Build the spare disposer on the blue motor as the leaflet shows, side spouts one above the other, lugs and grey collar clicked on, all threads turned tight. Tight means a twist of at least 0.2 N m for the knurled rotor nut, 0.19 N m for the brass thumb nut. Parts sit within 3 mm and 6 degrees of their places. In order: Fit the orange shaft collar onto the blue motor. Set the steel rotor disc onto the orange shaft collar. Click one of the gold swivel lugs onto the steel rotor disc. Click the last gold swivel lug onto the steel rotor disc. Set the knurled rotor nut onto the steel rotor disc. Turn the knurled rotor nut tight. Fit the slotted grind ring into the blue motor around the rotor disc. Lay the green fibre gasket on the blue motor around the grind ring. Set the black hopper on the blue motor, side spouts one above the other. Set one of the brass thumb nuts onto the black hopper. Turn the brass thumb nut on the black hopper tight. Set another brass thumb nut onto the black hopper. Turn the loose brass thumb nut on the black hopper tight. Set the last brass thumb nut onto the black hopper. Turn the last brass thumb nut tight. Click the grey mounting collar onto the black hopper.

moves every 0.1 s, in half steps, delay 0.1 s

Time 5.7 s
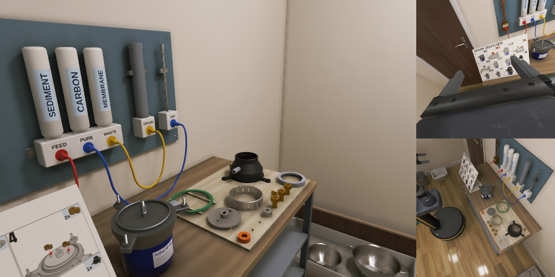C517 R479507235422532554558502582110e578476268

hold
B501498500
B503492501
R501500503 B505485501
B508477502
B510470503
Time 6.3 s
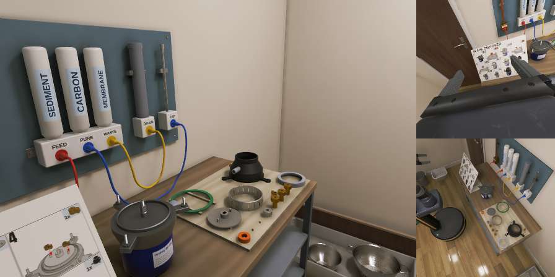C517 R481507240422532554557502582110e580476273

B513463504
B515457504
B517451504
B518447504
B520443505
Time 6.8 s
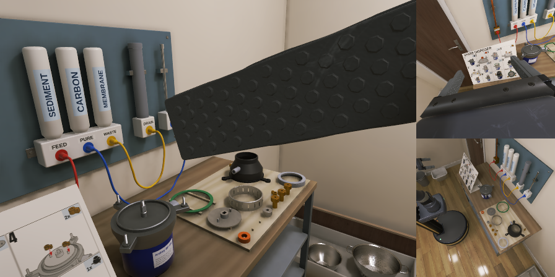C517 R492507263421532553556502583110e590476297

B521439506
B522436506
B523434506
B523434506
B524434506
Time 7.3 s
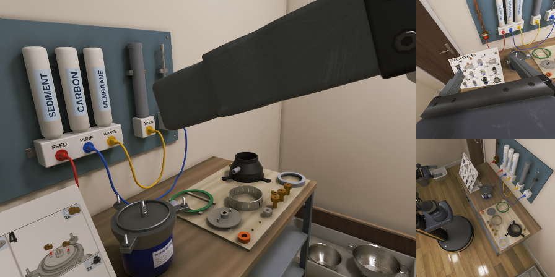C517 R506507295420532551554502584110e604476332

B523436506
B522437506
B521438505
B520443505
B518447505
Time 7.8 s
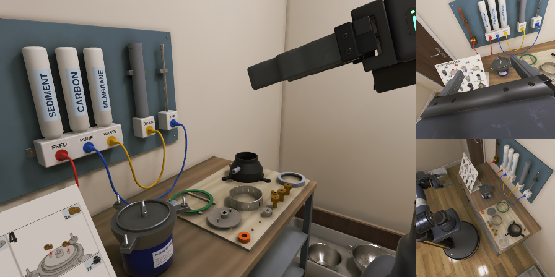C517 R520507328419532549552502585110e616476366

B516452504
B514459503
B513465503
B510471503
B508478502
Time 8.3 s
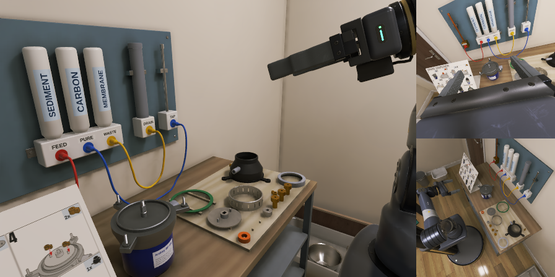C517 R528507348418532548551502586110e624476388

B505486501
B502493501
hold
hold
hold
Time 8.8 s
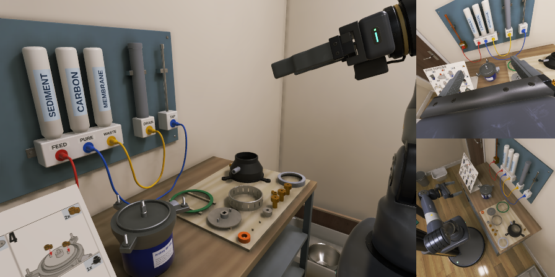C517 R530507351418532548551502586110e626476392

hold
R493502501500504500460
R483506503502508501460
R480512511504516502460
R480518519507526503460
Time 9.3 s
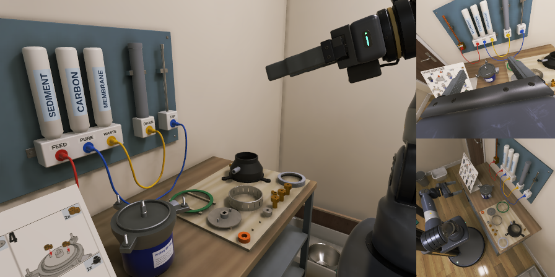C517 R527509352421531553557501582089e624473386

R482530536511542505460
R481548551511554505464
R479572554506546501500
R478596554502532496500
R480614548494520495500
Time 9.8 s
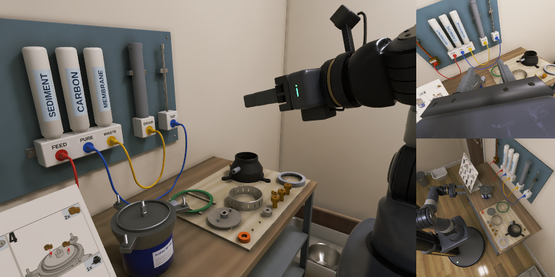C517 R522522364446525580582497557049e612466366

R483624538485516493500
R488628532481516493500
R494628528478516494500
R500628524478518494500
R503630521477520494500
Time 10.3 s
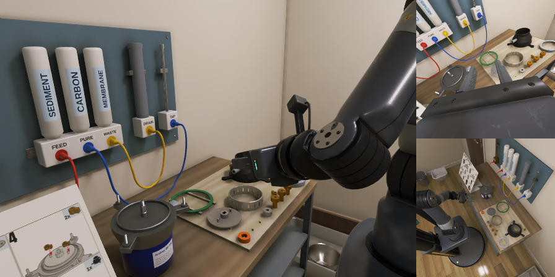C517 R519560374463541584592500540044e583466347

R507630514478520494500
R514626508481520493500
R518614504484518493500
R520602505487516494500
R516582509491512496500
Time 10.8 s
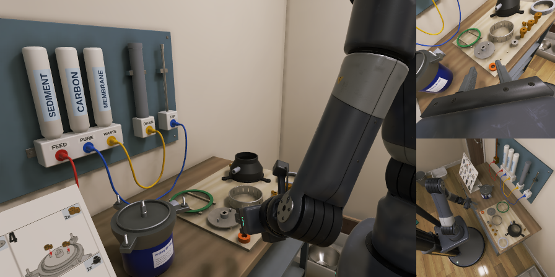C517 R522592376481555581597500522044e555478337

R509564513495508498500
R504544515
R502528514
R501514512
R499508506
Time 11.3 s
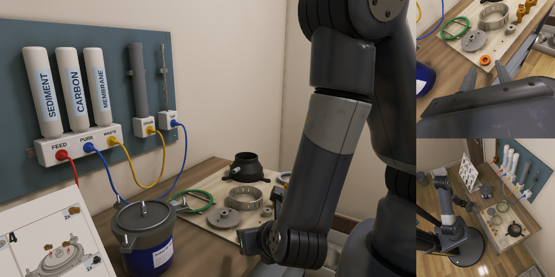C517 R523604379485557581598500519044e544486336

R500504504
R501500503
hold
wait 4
R504498502
hold
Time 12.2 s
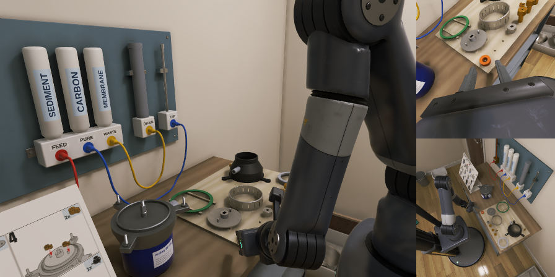C517 R523604380485557580598500519044e543487336

hold
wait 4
R496508518
R491516533
R491520540
R492520536499500502500
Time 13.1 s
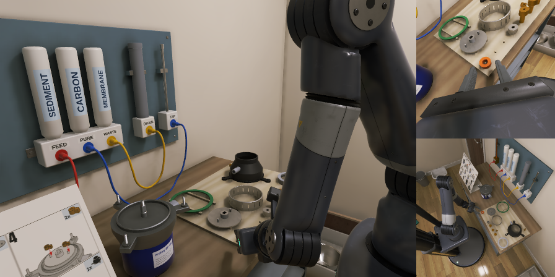C517 R522606383485557580598499519044e540488338

R494518528
R497514521
R499510513
R500504504
R501502503
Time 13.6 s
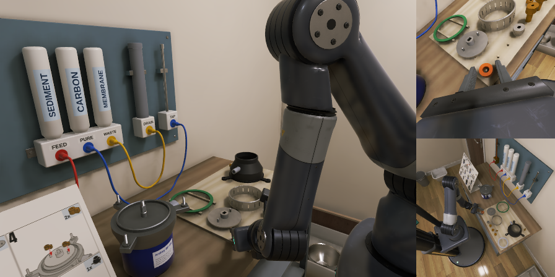C517 R520611390485558580598500519044e535493344

hold
hold
hold
R502498501500500500460
R502498501500500500460
R502500501500500500460
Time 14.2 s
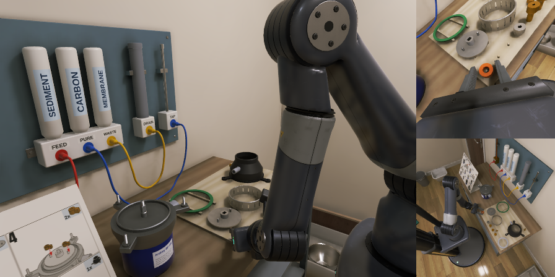C517 R520611390485558580598500519034e535493344

R502500501500500500466
hold
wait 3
R502480501
R500458500
R493432497502496501500
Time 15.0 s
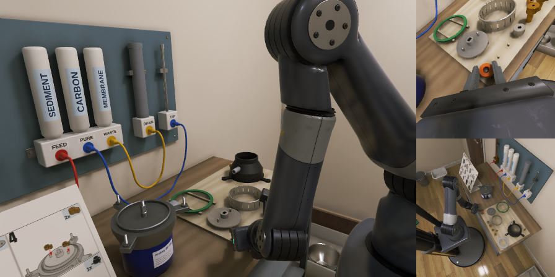C517 R520608390484558580598500519030e539489344

R480418491503490499500
R453416474500480500500
R423418461499472502500
R406424450499468502500
R402430449499466502500
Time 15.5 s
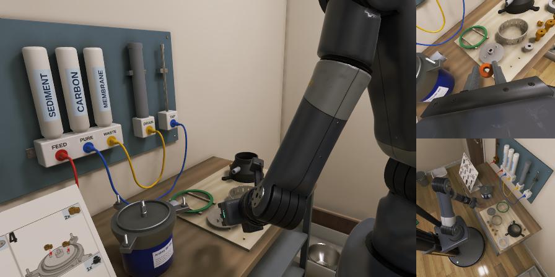C517 R507587384471558576594500535030e558475345

R401430446499466502500
R401428446501466503500
R408434451502468501500
R418444458502472501500
R431464473502480501500
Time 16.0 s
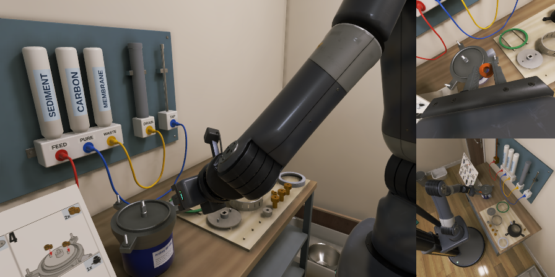C517 R480569369449557564579500562030e565472346

R444484488500488500500
R463502503
R478512510
R489512510500500500500
R497508507
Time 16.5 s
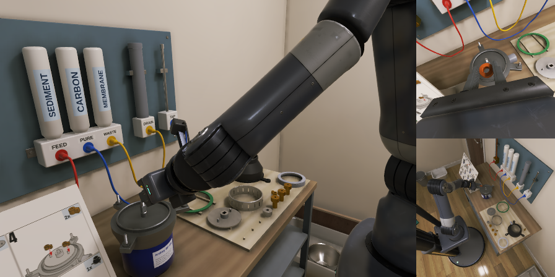C517 R468567368444557560574500568030e559474346

hold
hold
R502498501
hold
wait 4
R492500514
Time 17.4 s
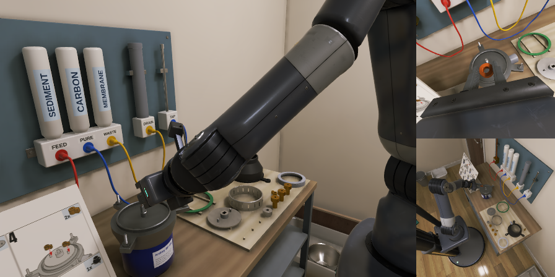C517 R468568368444557560574500568030e559475346

R482502525
R475502535
R473504536
R479518528
R488528517
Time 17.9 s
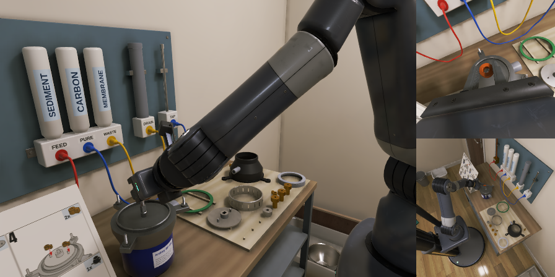C517 R461571376445557560574500568030e554477348

R497526507
R501518503
R502512501
R502510501
R503514499
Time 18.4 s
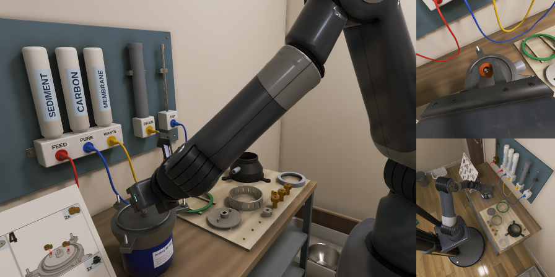C517 R461576377444557560574500568030e550480348

R503520499
R502526501
R501524503
R502516501
R502508501
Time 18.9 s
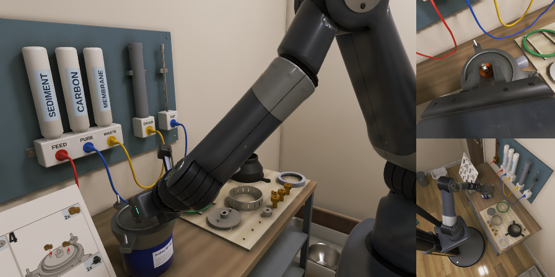C517 R461582377445557560574500568030e546482348

R502502501
hold
hold
R502500501500500500511
hold
hold
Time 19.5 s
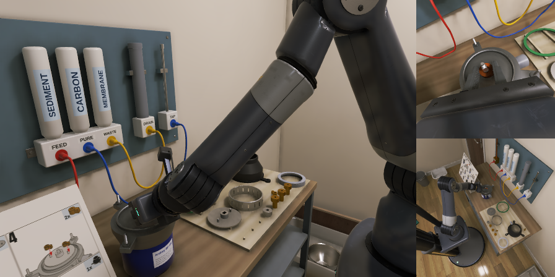C517 R461582377444557560574500568040e546483348

hold
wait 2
R504480502
R505460502500498500500
R513444510498490499500
R523440522497480497500
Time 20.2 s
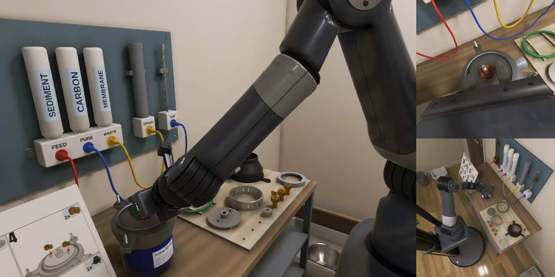C517 R461577377444557559572500569041e552478349

R544452538499474493500
R562472552500468487500
R574496560499466482500
R581514563498464479500
R585528565498462481500
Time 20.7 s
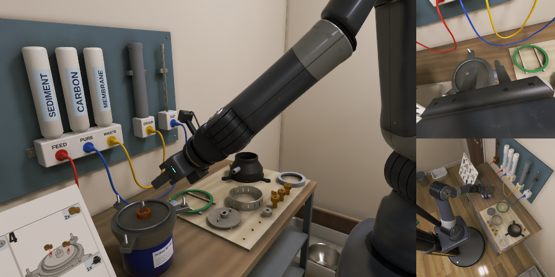C517 R476569389436565541550495586041e572469359

R587538564495462487500
R591546561492464490500
R592550560492466494500
R592550553495468502500
R594548545496470505500
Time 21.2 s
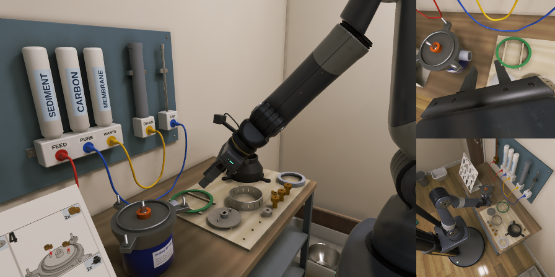C517 R500580406433573514517497598041e579468372

R592546535498472505500
R585546521498474505500
R566546510498478505500
R545544503498482504500
R520538500499490502500
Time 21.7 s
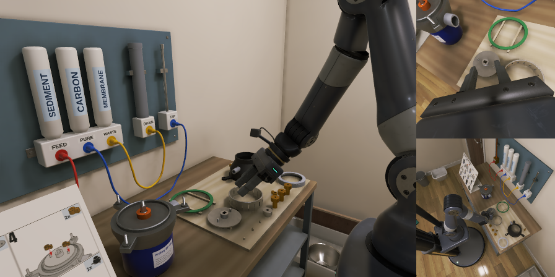C517 R522593412427568495493500600041e579474391

R502530501
R496520500
R495510498
R498504499
hold
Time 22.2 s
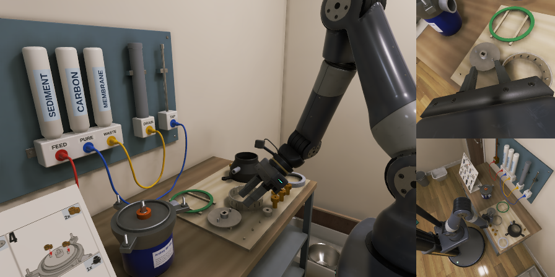C517 R522599412427568493491500600041e576478396

hold
hold
R501500498500500500490
hold
hold
R500498500
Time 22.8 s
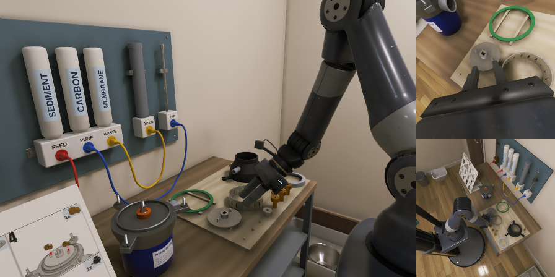C517 R522599412427568493491500600031e576478396

hold
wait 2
R486506498
R469514495
R458520492
R453522492
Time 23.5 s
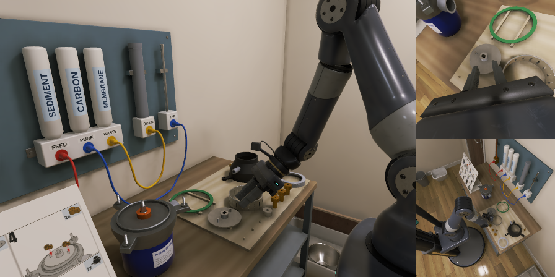C517 R517601412427568493491500600031e571480397

R459522492
R468520494
R476516495
R484512497
R492506498
